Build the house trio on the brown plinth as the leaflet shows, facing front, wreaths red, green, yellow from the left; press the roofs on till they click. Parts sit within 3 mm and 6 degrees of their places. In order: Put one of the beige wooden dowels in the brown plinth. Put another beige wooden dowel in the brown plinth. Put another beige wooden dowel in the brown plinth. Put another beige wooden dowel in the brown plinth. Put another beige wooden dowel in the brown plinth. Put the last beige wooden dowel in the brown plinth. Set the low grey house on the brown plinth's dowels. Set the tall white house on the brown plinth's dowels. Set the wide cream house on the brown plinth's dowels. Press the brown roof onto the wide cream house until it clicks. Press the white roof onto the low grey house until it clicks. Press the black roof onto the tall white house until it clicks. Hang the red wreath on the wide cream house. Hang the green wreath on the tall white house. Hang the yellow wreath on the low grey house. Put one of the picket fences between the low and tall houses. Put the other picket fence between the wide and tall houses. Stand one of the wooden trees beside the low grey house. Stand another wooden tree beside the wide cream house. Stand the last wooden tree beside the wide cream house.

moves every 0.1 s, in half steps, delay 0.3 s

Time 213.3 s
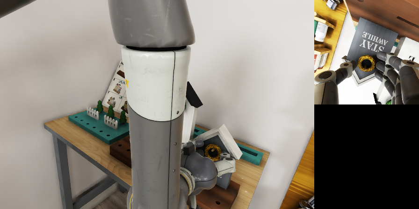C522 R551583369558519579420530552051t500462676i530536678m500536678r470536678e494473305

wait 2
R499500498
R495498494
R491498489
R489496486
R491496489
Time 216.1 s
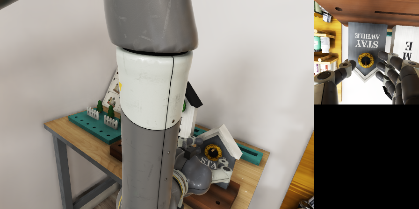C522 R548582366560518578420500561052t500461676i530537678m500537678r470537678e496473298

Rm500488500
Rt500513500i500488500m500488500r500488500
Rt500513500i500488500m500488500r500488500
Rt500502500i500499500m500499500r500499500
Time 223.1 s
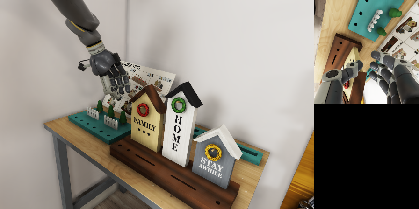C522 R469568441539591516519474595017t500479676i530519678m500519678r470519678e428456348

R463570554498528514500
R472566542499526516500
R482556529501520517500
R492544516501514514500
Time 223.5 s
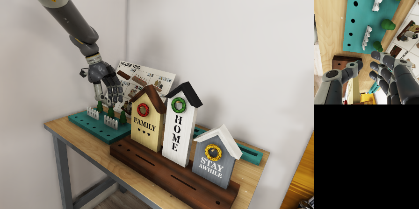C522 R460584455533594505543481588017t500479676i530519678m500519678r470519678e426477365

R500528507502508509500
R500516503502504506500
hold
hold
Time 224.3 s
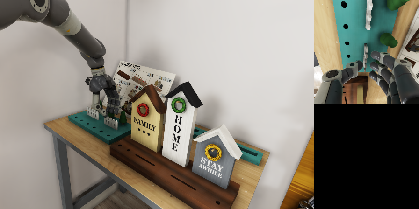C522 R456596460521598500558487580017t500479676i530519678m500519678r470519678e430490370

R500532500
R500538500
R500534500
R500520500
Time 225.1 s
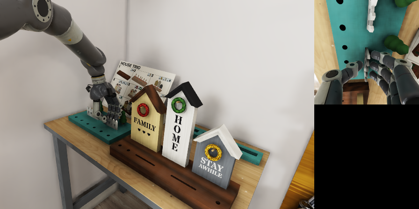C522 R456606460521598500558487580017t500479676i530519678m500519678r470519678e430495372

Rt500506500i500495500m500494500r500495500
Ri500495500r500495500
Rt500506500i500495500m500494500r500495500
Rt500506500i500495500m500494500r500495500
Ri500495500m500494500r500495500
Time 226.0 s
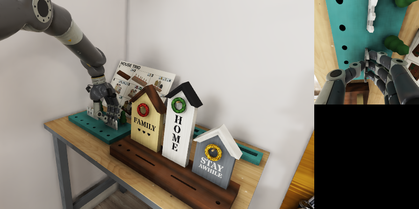C522 R456606460521598500558487580002t500485677i530512679m500511679r470511679e430495372

Rt500526486i500487494m500485493r500487494
hold
hold
R499490498
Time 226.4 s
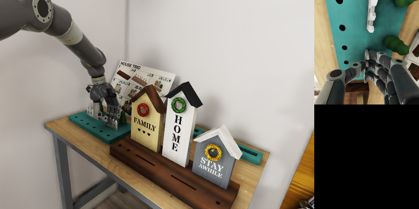C522 R456606460521598500558487580000t500487675i530511678m500510678r470510677e430495372

R500480497
R500474497
R503472490
R506474472502500499500
R511478451
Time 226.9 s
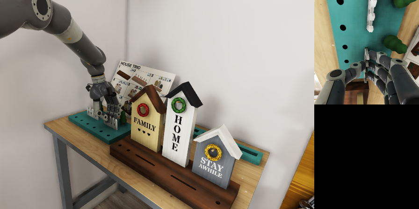C522 R456603460521598500558487580000t500487675i530511678m500510678r470510677e430493371

R516480429503500500500
R523478412504500502500
R527478401503500500500
R531478396503500500500
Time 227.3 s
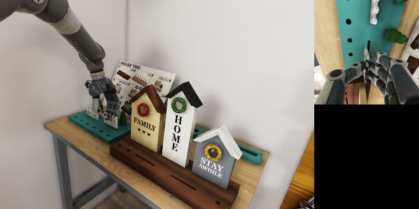C522 R458598453522598502558486580000t500487675i530511678m500510678r470510678e431479365

R534482396503500500500
R542484397502502503500
R547486401502502503500
R555488405
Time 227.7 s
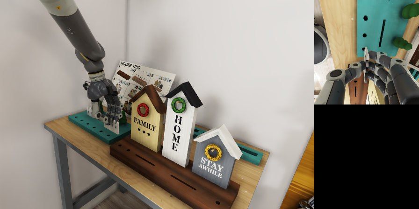C522 R464593431522597505558483580000t500487675i530511678m500510678r470510678e434461351

R563492411504500502500
R573494418504502502500
R584498425504502502500
R587502433504502502500
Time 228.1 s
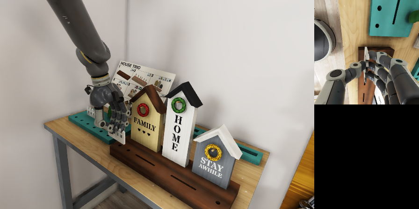C522 R475590410520598508559481579000t500487675i530511678m500510678r470510678e440450338

R592504439504500502500
R596504441504500499500
R596506444506500498500
R596506444506500498500
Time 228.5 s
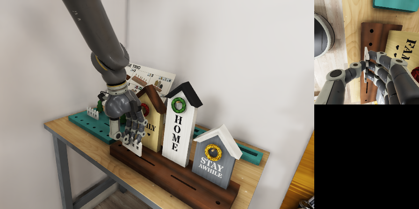C522 R494590394519597512560479577000t500487675i530511678m500510678r470510678e451448328

R594506445506500498500
R589508445508500497500
R573508451509502498500
R558508461508500497500
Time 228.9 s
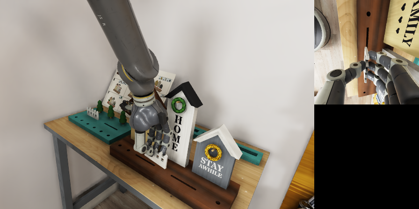C522 R515592382520597516559475577000t500487675i530511678m500510678r470510678e463449320

R539508472506500498500
R519508485504500499500
R508506494
R502502499502500499500
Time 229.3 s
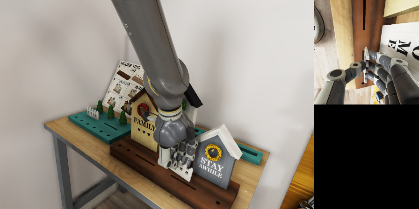C522 R530593372522595521559470575000t500487675i530511678m500510678r470510678e472452311

hold
hold
R501502502501500502500
R502506503501498504500
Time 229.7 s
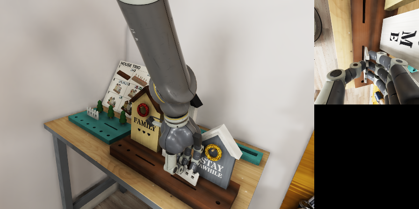C522 R532595371522595523559468574000t500487675i530511678m500510678r470510678e473452310

R501512502501498504500
R500516500
R496512495
R495504491498500501500
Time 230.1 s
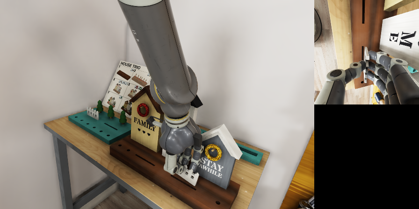C522 R532595371520595524559469575000t500487675i530511678m500510678r470510678e475454309

R504504492494500505500
R514506499489498509500e518518504
R512508509481498505500e508520530
R503510513476498501500e488518557
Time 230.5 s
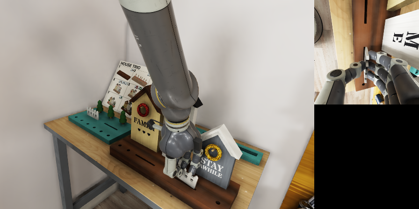C522 R531597370519595523559470575000t500487675i530511678m500510678r470510678e476455309

R499510516475500497500e478516570
R498514514478500494500e476516564
R496514508486500495500e483512543
R495512504495500496500e493508520
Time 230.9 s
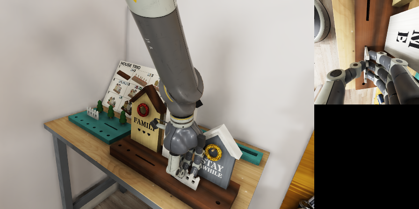C522 R533599372516598509559483579000t500487675i530511678m500510678r470510678e476459319

R498512501
R500510500
R498506501
hold
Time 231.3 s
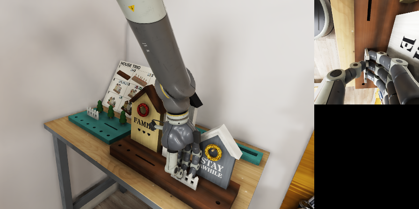C522 R532602373519598501558488580000t500487675i530511678m500510678r470510678e474461325

hold
hold
Rt500513494i500493497m500492497r500493497
Rt500501500i500499500m500499500r500499500
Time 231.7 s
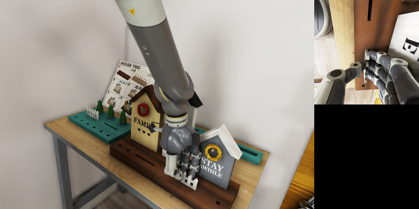C522 R532603373519598501558488580000t500487675i530511678m500510678r470510678e474462325

Rt500498500i500501500m500501500r500501500
Rt500498500i500503500m500503500r500503500
Rt500497499i500504499m500504499r500504499
Rt500496500i500505500m500506500r500505500
Rt500496500m500504500
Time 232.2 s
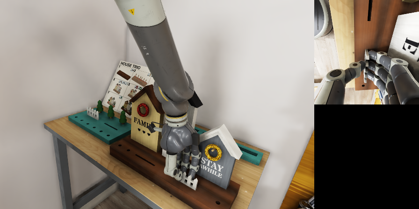C522 R532603373519598501558488581004t500485676i530512678m500512679r470512678e474461325

hold
hold
hold
R497490500
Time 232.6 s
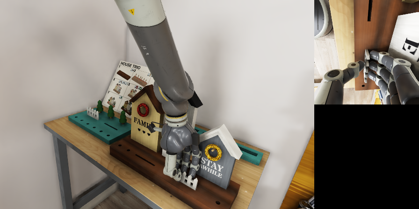C522 R532603373519598501558488581013t500481676i530517678m500517678r470516678e474461325

R494480502
R490468503
R485462504
R485466504501500502500
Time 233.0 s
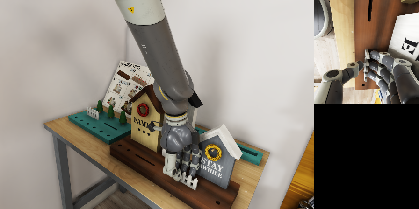C522 R532601373519598501558488580013t500480676i530517678m500517678r470517678e473460325

R482476503501502502500
R472482509502506503500
R453486518505506504500
R435488527504506502500
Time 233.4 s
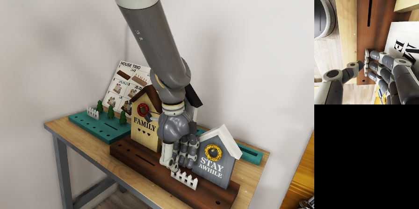C522 R528594374519598502559488580013t500480676i530517678m500517678r470517678e469455322

R420490534504506502500
R410492541504504502500
R408494545501504502500
R411496551501504502500
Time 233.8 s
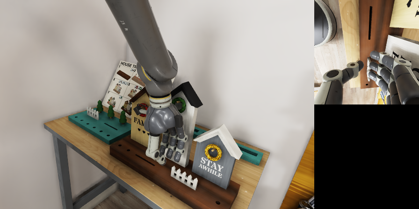C522 R515592380517598504563486577013t500480676i530517678m500517678r470517678e462451323

R411500555502504503500t500498500i500502500m500502500r500502500
R417500559
R419498562502502503500
R421500568
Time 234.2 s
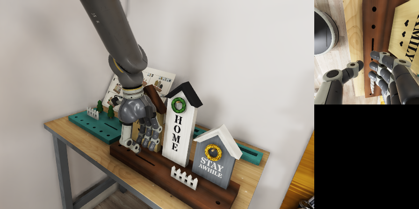C522 R492591392516599505565485574015t500480676i530518678m500518678r470517678e452449329

R424502568501502504500
R426500572
R426498572501500504500
R425498573501502504500
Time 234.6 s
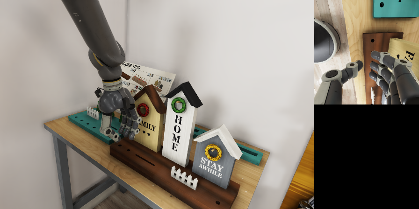C522 R477591405514599506567486573017t500479676i530519678m500519678r470518678e445451336

R426498572502502503500
R424498571502502503500
R422496570502502503500
R421496568502502503500
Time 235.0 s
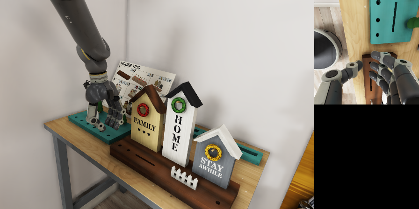C522 R458590423511599506568488572017t500479676i530519678m500519678r470519678e439456345

R423498567504502502500
R426498564503502500500e471530535
R430500564503504500500
R447504559
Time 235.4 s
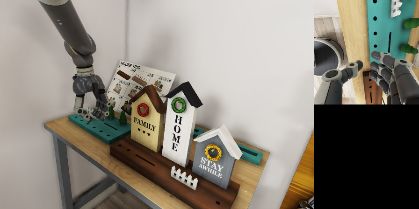C522 R443590437510599507569488571017t500479676i530519678m500519678r470519678e432462353

R464506548503502500500
R481506535
R494506522
R500504510
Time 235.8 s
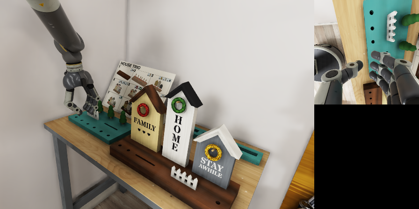C522 R431591449510599508571487569017t500479676i530519678m500519678r470519678e426469360

R501500502501500502500
hold
hold
R500500500 B501500501
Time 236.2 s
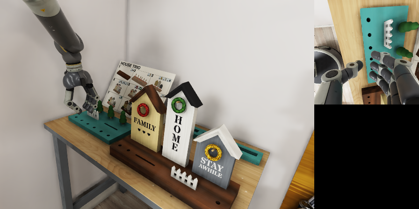C522 R430591452509599509571487569017t500479676i530519678m500519678r470519678e426472362

B509500505
B523500513
B537501522
B548501528
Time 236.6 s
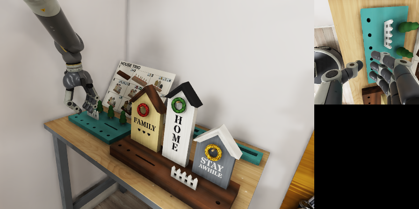C522 R430591453509599509571487569017t500479676i530519678m500519678r470519678e426472362

R498500501 B554501530
B553501530
B546501528
B535501521
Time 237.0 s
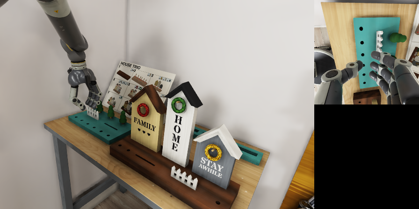C522 R431591467508599510565487575017t500479676i530519678m500519678r470519678e434472377

B521500512
R501498497
hold
hold
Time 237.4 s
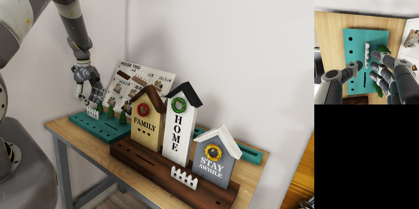C522 R430592479508599510560487579017t500479676i530519678m500519678r470519678e439472388

hold
hold
hold
hold
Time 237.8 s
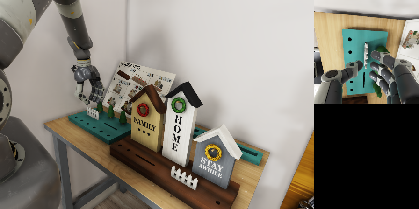C522 R430591479508599510560487579017t500479676i530519678m500519678r470519678e439472388

hold
R501504502
R502510503
R502518503
R502522503
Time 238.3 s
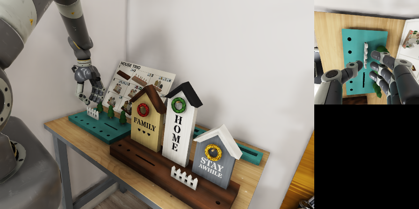C522 R430591479508599510560487579017t500479676i530519678m500519678r470519678e439472389

R502518503
R501510502
R500506500
hold
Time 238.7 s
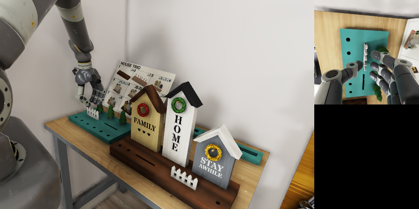C522 R431595480508599510560487579017t500479676i530519678m500519678r470519678e439475390

hold
hold
R499508498
R499518498
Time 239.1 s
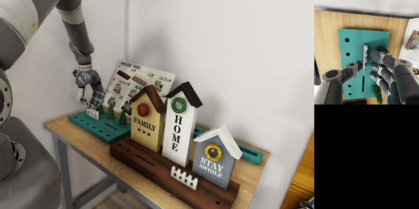C522 R431597480508599510560487579017t500479676i530519678m500519678r470519678e439475391

R500530500
R501536502
R500532500
R499522498
R500510500
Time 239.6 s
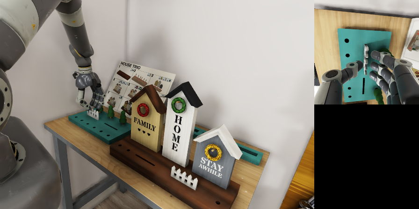C522 R430601480508599510560487579017t500479676i530519678m500519678r470519678e439479392

hold
hold
Rt500504500i500496500m500495500r500496500
Rt500505500i500495500m500494500
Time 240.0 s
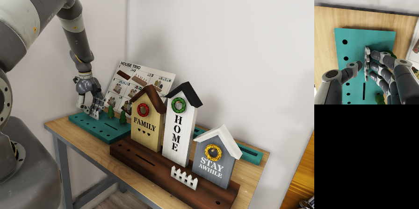C522 R430606480508599510560487579017t500479676i530519678m500519678r470519678e439480393

Ri500495500r500496500
Rt500505500i500495500m500494500r500495500
Rt500505500i500495500m500494500
Rt500505500i500495500m500494500r500495500
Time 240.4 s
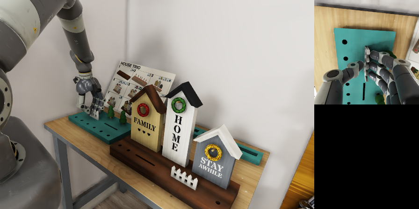C522 R430606480508599510560487579008t500482676i530515678m500514678r470515678e439480393

Rt500499500i500495500m500499499r500495500
Rt500501500i500499500m500497499r500499500
Rt500511495i500495497m500493497r500496498
Rt500522490i500491496m500488496r500492496
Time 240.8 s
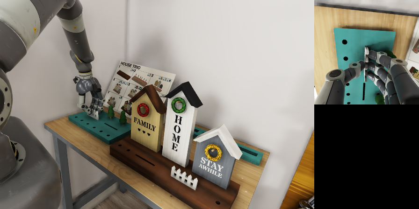C522 R430606480508599510560487579003t500485677i530511679m500511679r470511678e439480393

Rt500528485i500487494m500485493r500488494
Rt500526486
Ri500487494m500484493r500488494
Rt500525487
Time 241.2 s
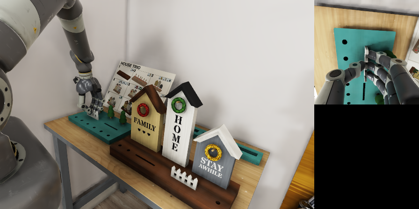C522 R430606480508599510560487579000t500486676i530510678m500510679r470510678e439480393

hold
R499498498
R499492498
R500482500
R502474499
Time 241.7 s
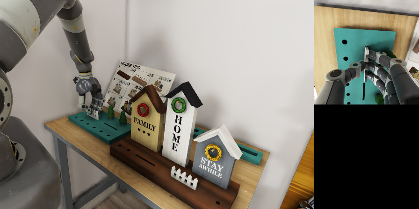C522 R430606480508599510560487579000t500487675i530510678m500510678r470510677e439480393

R504472495502500499500
R516476487504500500500
R530484472
R546486456504500503500
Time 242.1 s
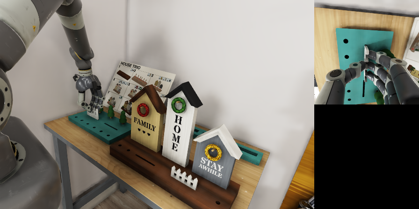C522 R431601480508599511560486579000t500487675i530510678m500510678r470510677e439477391

R554486440504500503500
R559484426504500503500
R561486416504498503500
R560488410504498503500
